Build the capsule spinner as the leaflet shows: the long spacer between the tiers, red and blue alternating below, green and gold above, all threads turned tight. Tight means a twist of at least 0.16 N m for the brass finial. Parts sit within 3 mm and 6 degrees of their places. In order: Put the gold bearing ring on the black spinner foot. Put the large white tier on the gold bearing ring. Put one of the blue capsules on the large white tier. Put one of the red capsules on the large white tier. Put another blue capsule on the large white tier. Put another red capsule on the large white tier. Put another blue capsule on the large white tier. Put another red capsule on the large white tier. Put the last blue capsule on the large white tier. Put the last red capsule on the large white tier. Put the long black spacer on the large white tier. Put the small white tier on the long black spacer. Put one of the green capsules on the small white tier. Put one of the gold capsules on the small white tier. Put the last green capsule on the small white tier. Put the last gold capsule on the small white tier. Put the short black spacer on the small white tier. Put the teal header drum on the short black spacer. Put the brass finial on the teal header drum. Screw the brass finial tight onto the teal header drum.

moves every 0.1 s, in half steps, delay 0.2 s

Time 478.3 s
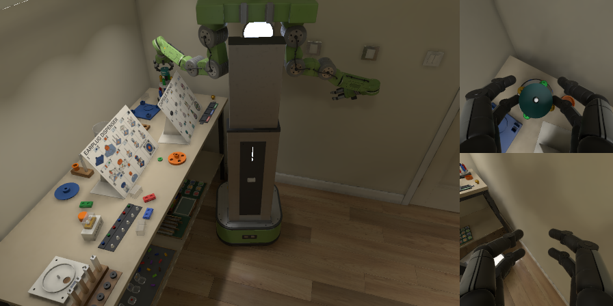C540 R667747688449554567580500560040t518472647i518528646m482528646r482472647e628684643 L391727749490583555598500519067t518542646i518459647m482465646r482534646e455687664

Lm500497500r500503500
Lm500495501r500505501
Lm500495501r500506501
Lm500496501
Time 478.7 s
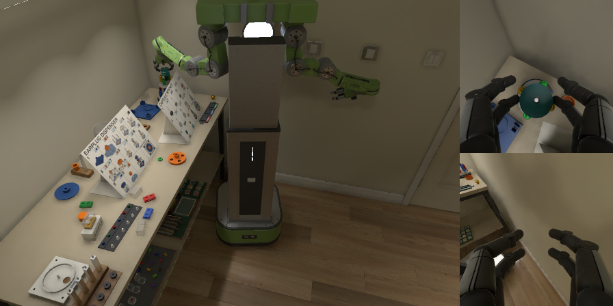C540 R667747687449554567580500560040t518472647i518528646m482528646r482472647e628684643 L391727749490583555598500519067t518542646i518458647m482462646r482537646e455687664

Lr500503500
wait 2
L500492494
L502482488
L504464477
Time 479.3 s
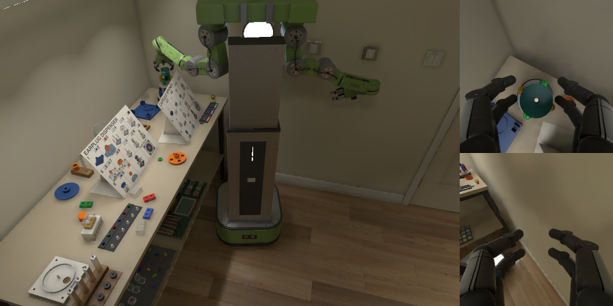C540 R667747688449554567580500560040t518472647i518528646m482528646r482472647e628684643 L391727749490583555598500519067t518542646i518458647m482459647r482542647e455687664

L507450467
L517448464497502500500
L533460467493504499500t500497501i500503500m500503500r500497500
L559484482486510498500t500492501i500508500m500508500r500492500
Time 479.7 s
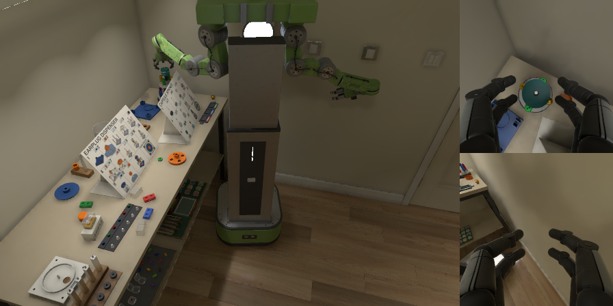C540 R667747688449554567580500560040t518472647i518528646m482528646r482472647e628684643 L392719744489583555598500519067t518542646i518458647m482459647r482542647e457685661

L581510497479514500500t500488500i500512500m500512500r500488500
L591532506476514501500t500488500i500512500m500512500r500488500
L593546507477514499500t500488500i500512500m500512500r500488500
L590558505480514499500t500495499i500506499m500507498r500494499
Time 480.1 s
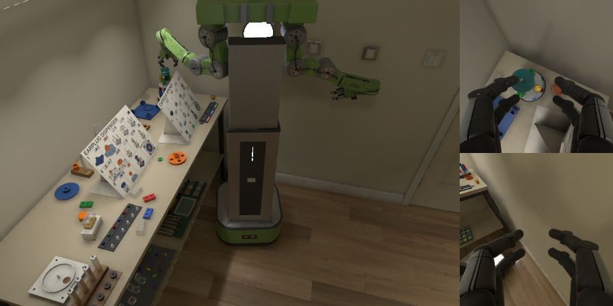C540 R667747687449554567580500560040t518472647i518528646m482528646r482472647e628684643 L406717741492588546599503512050t518533647i518467647m482467647r482533647e463684660

L584566503480514499500t500486496i500519494m500520494r500481494
L581572503481512497500t500498500i500503500m500502500r500497500
L578574503483512499500t500492498i500511497m500510497r500489497
L578574503483512499500t500504502i500494503m500493503r500506503
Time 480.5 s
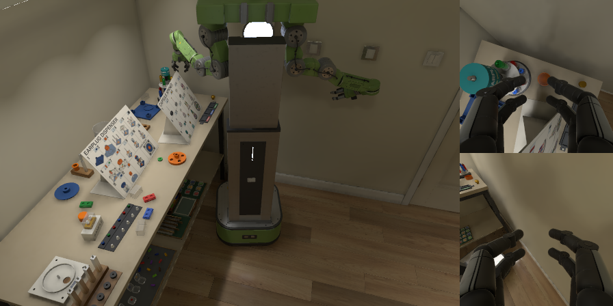C540 R667747688449554567580500560040t518472647i518528646m482528646r482472647e628684643 L424730742496594533600504502023t518520645i518481644m482482644r482519644e470686659

L580574504483510499500t500503501
L580572504483510499500
L581572503484512500500
L580572502484512500500
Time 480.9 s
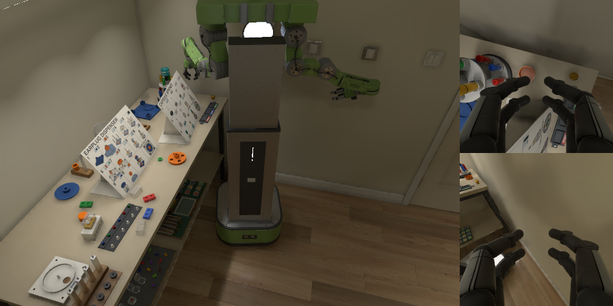C540 R667747687449554567580500560040t518472647i518528646m482528646r482472647e628684643 L441746743498598521600503494027t518522646i518479646m482479646r482521646e473690660

L580574502482512500500
L578572503483512499500
L576568503486510498500
L558554502488508498500
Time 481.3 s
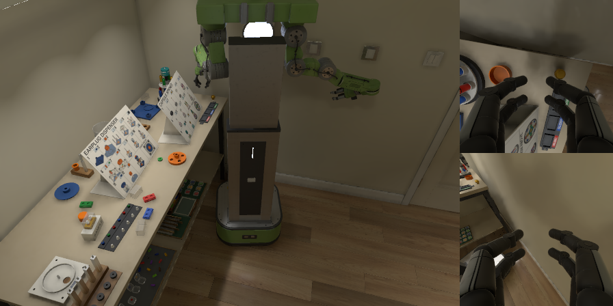C540 R667747687449554567580500560040t518472647i518528646m482528646r482472647e628684643 L458761744499600508599502485029t518523647i518477647m482477647r482523647e476692665

L541536501493506499500
L520518498
L508508496
L500502497500500500500
